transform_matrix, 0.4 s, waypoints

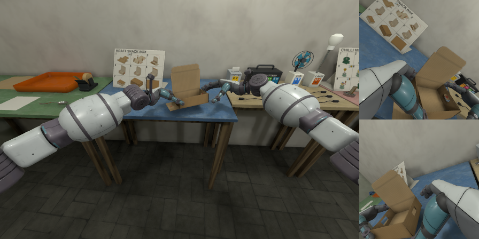R 987 -196 886, -12 88 -47, 99 13 -1, 119, tips 22 -23 146, 29 135 150, 6 136 151. L 950 -20 884, 19 -90 -39, -94 -28 18, 111, tips 17 13 151, 30 -119 156, 6 -118 155. Base. Head -2 36. Camera 267 -4 1237, 81 -3 -59, -4 -100 0
right matrix: -0.056 0.991 -0.118 0.987 0.462 0.130 0.877 -0.196 0.885 -0.006 -0.466 0.886; gripper: 0.119; thumb: 0.022 -0.023 0.146; index: 0.029 0.135 0.150; middle: 0.006 0.136 0.151
left matrix: 0.270 -0.944 0.189 0.950 -0.336 -0.276 -0.900 -0.020 0.902 0.179 -0.392 0.884; gripper: 0.111; thumb: 0.017 0.013 0.151; index: 0.030 -0.119 0.156; middle: 0.006 -0.118 0.155
base: 0.000 0.000 0.000
head: -0.042 0.628

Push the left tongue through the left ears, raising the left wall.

right matrix: -0.073 0.988 -0.136 0.981 0.467 0.154 0.871 -0.166 0.881 0.000 -0.473 0.862; thumb: 0.021 -0.018 0.149; index: 0.030 0.133 0.151; middle: 0.006 0.135 0.152
left matrix: 0.248 -0.957 0.153 0.959 -0.359 -0.237 -0.903 -0.022 0.900 0.169 -0.402 0.866; gripper: 0.096; thumb: 0.017 -0.013 0.157; index: 0.030 -0.107 0.158; middle: 0.007 -0.103 0.154
